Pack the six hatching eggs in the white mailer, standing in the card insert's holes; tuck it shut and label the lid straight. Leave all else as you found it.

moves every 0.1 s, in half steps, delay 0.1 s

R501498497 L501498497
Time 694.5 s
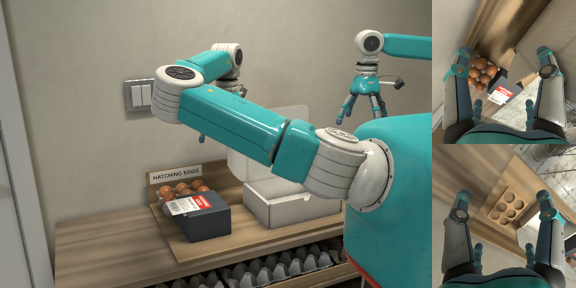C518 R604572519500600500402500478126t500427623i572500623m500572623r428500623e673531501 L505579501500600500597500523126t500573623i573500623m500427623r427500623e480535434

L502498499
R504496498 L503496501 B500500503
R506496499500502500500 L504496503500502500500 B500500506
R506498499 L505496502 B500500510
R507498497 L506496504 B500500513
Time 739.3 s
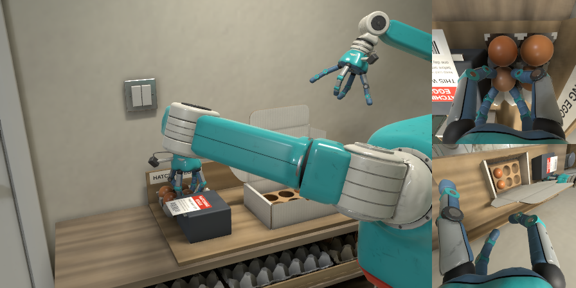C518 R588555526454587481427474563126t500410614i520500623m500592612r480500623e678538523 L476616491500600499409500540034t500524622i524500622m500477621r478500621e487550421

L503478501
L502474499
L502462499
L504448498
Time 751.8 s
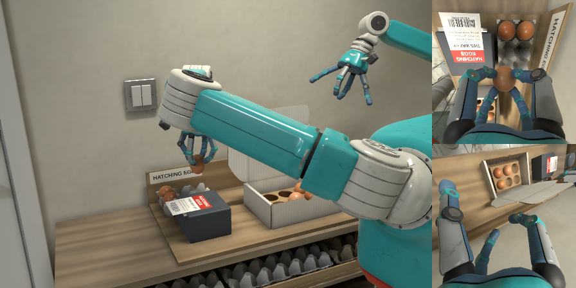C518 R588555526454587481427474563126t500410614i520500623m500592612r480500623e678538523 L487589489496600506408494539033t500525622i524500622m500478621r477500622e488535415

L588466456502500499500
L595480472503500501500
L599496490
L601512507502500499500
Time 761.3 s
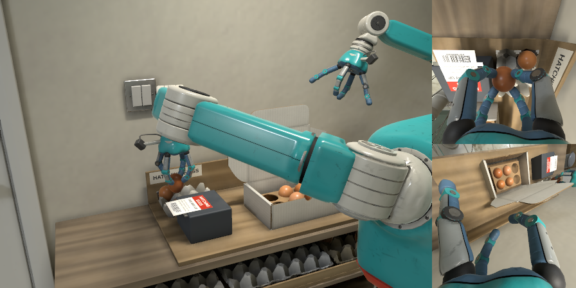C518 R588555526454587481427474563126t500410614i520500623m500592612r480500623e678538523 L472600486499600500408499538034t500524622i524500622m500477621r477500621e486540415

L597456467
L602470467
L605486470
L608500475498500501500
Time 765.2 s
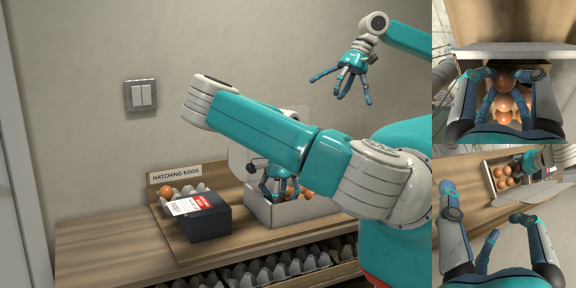C518 R588555526454587481427474563126t500410614i520500623m500592612r480500623e678538523 L539618481500600500408500538034t500524622i524500622m500477622r477500622e496539429

Lm502513495
Lt500496499i493500498m501507498r505500499
Lt500499500i499500500m500500501r501500500
Lt500502500i501500500m500499500r499500500
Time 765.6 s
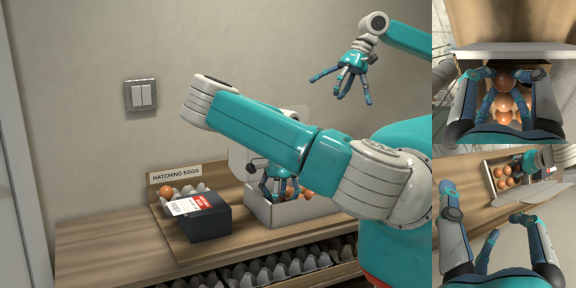C518 R588555526454587481427474563126t500410614i520500623m500592612r480500623e678538523 L538618481500600500408500538034t500524622i524500622m500477622r477500622e496539429

Lt500503500i503500500m500498500r498500500
Lt500504500i504500500m500497500r496500500
Lm500496500
hold
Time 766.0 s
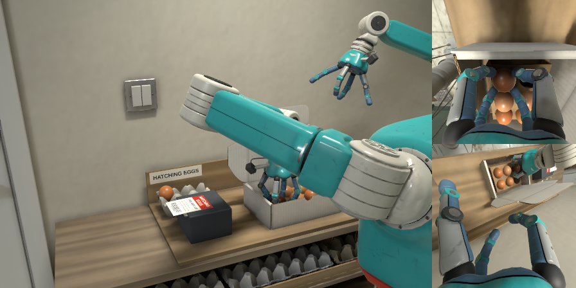C518 R588555526454587481427474563126t500410614i520500623m500592612r480500623e678538523 L538618481500600500408500538039t500527622i527500623m500475622r475500622e496539429

Lt500502500i503500500m500496500r497500500
Lt500502500i503500500m500496500r496500500
Lt500503500
L502486499t500502501r497500501
L502468499m500498501
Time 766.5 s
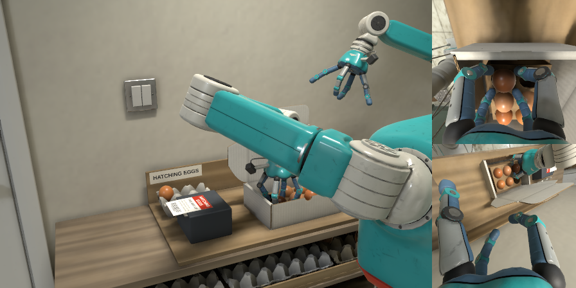C518 R588555526454587481427474563126t500410614i520500623m500592612r480500623e678538523 L538618481500600500408500538049t500531622i532500623m500469623r469500622e496539429

L490452494t500501501
L472438487i501500500r499500500
L446440479
L423450472
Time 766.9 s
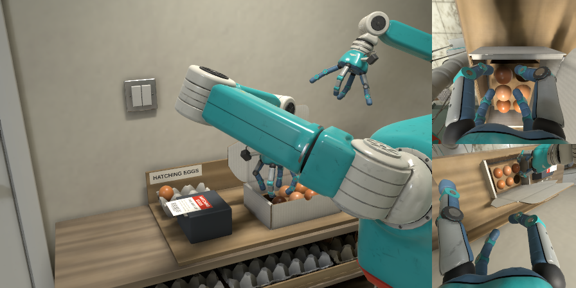C518 R588555526454587481427474563126t500410614i520500623m500592612r480500623e678538523 L535609480500600500408499538052t500533623i532500623m500467623r468500623e494535425

L408460470502500499500
L403466473
L398474482e475496443
L398482495501500502500e484500461
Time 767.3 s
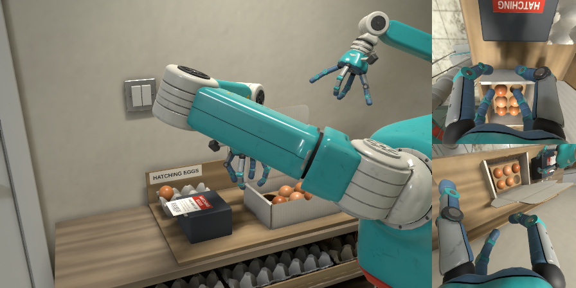C518 R588555526454587481427474563126t500410614i520500623m500592612r480500623e678538523 L513600474500600501408500538053t500533623i533500623m500467623r467500623e486532410

L399492510e490510483
L399502526501500502500
L405508538
L411512546501500502500
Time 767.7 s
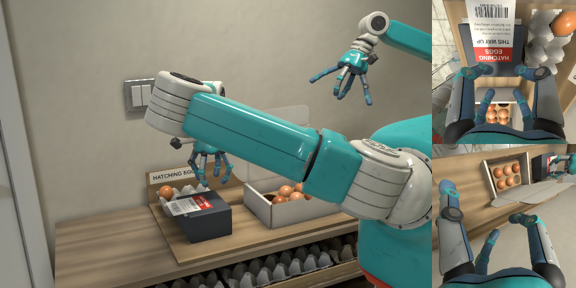C518 R588555526454587481427474563126t500410614i520500623m500592612r480500623e678538523 L491599477500600502408499538053t500533623i533500623m500467623r467500623e484534405

L412514553
L413514559504500503500
L420514556
L433514550504500503500
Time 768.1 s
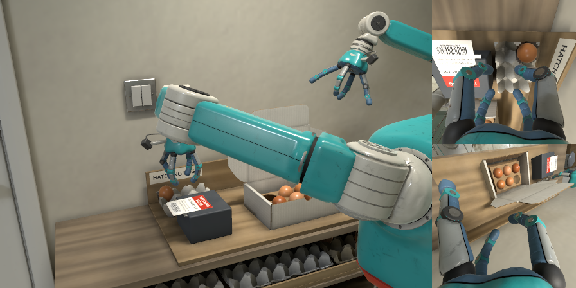C518 R588555526454587481427474563126t500410613i520500623m500592612r480500623e678538523 L471603489499600503408498538053t500533623i533500623m500467623r467500623e486541416

L447516538
L468522522
L486520509
L495510503
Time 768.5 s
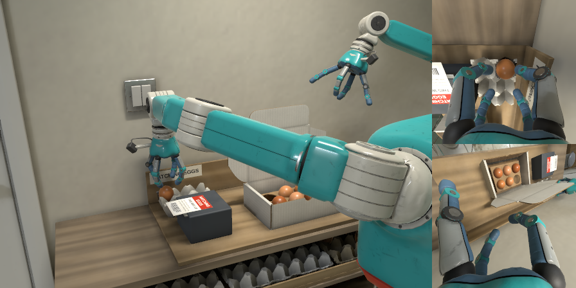C518 R588555526454587481427474563126t500410614i520500623m500592612r480500623e678538523 L461608496498600503408497539053t500533623i533500623m500467623r467500623e493550429

hold
L502498499
hold
hold
L502506499
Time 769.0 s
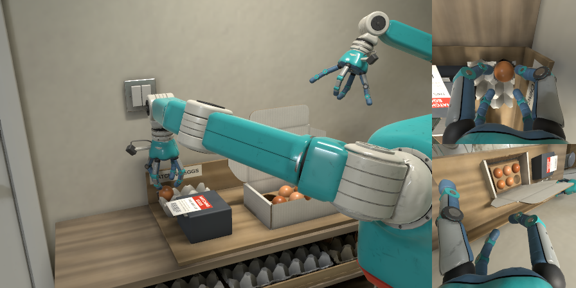C518 R588555526454587481427474563126t500410614i520500623m500592612r480500623e678538523 L461609497498600504408496538053t500533623i533500623m500467623r467500623e493551430

L503518501
L501524502
L501522502
L501518502
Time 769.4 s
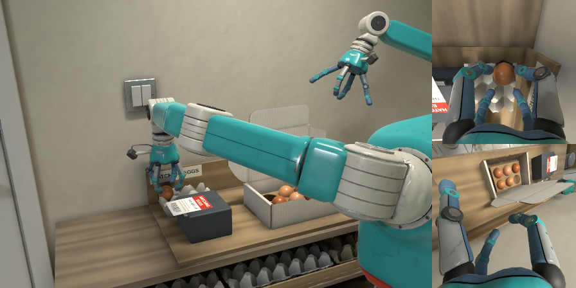C518 R588555526454587481427474563126t500410614i520500623m500592612r480500623e678538523 L461613497498600504408497538053t500533623i533500623m500467623r467500623e494553430

L502514499
L501506497
hold
L499504498
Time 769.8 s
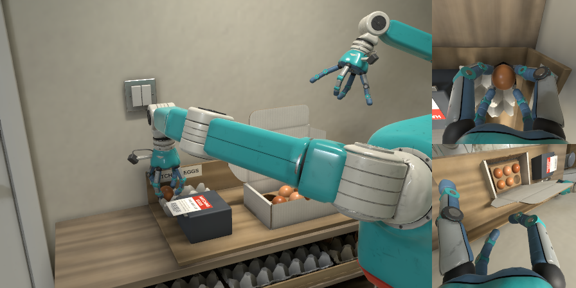C518 R588555526454587481427474563126t500410614i520500623m500592612r480500623e678538523 L461615497498600504408497538051t500533623i533500623m500468623r467500623e494555431

hold
Lt500495500i496500500m500503500r504500500
Lt500489500i489500500m500510500r511500500
L499504498499500503500t500496499i495500499m500505499r505500499
Lt500493498i489500497m500513497r511500497
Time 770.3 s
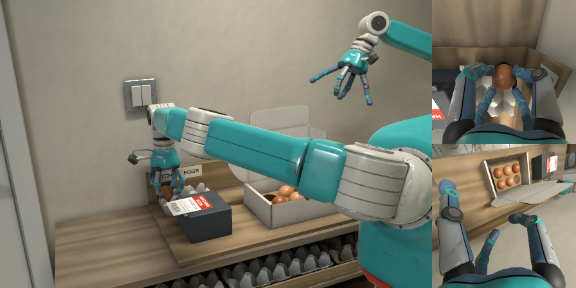C518 R588555526454587481427474563126t500410614i520500623m500592612r480500623e678538523 L461616497498600504408497538046t500528623i529500623m500469623r471500623e494555431

Lt500490495i486500494m500515494r514500494
Lm500513496
Lr510500496
hold
L502498499
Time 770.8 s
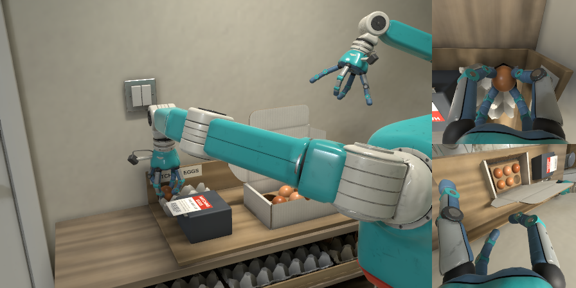C518 R588555526454587481427474563126t500410614i520500623m500592612r480500623e678538523 L461616497497600503408496538034t500525622i525500622m500478621r478500621e494555431

L502490499t500492497
L502480499
L502460499
L506446495
L525438482
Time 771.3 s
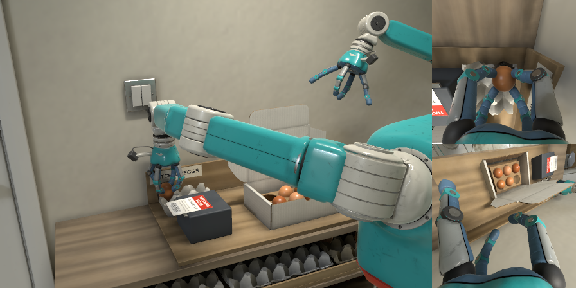C518 R588555526454587481427474563126t500410614i520500623m500592612r480500623e678538523 L461614498497600503408496538034t500525622i525500622m500478621r478500621e494553431

L545436465
L564444452
L576454446e473446429
L583460447i488501496m500510496r510501496e483450435
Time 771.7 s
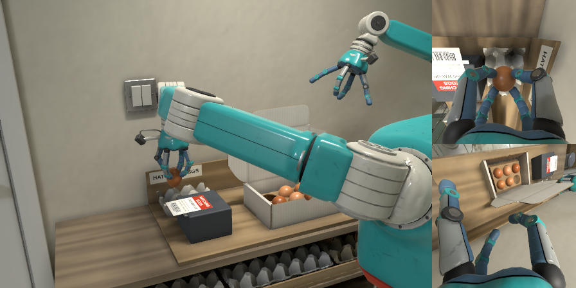C518 R588555526454587481427474563126t500410614i520500623m500592612r480500623e678538523 L470600491497600504408496538034t500525622i525500622m500478621r478500621e488542419

L589462449502500499500i488501496r510501496
L592466456i488501496r510501496
L595470466502500499500i488501496r510501496
L601480481503502501500i488502496r510501496
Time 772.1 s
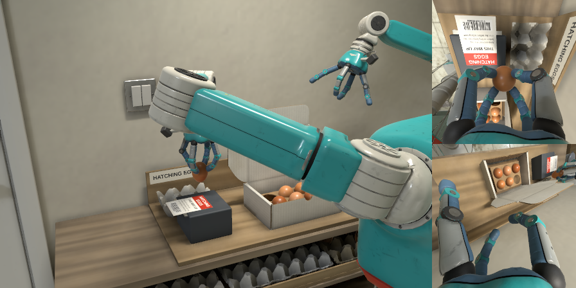C518 R588555526454587481427474563126t500410613i520500623m500592612r480500623e678538523 L489592481497600505408495538034t500525622i525500622m500478621r478500621e485532407

L603492493503500501500i488502496r510501496
L603506511503500501500i488502496r510502496
L597516527504500500500i488502496r510502496
L592524540i488502496r510502496
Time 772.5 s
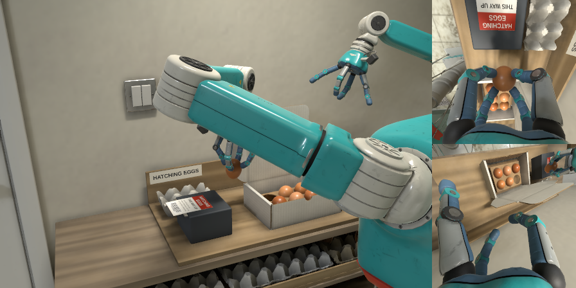C518 R588555526454587481427474563126t500410614i520500623m500592612r480500623e678538523 L511591480496600507408493538034t500525622i525500622m500478621r478500621e488529410

L586530546502500499500i488502495r510502496e541506572
L572536544502500499500i488502495r510502496e540510565
L557540537504500500500i488502495r510502496
L533538522i488502496r510502496
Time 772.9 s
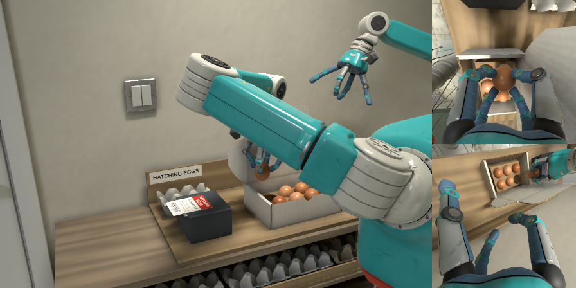C518 R588555526454587481427474563126t500410614i520500623m500592612r480500623e678538523 L528597489496600509408493538034t500525622i525500622m500478621r478500621e496530424

L512530507i488502496r510502496
L503514501t500493498i488503496r510502496
Li488503495r510502496
L501498497i488503495m500510495r510503496
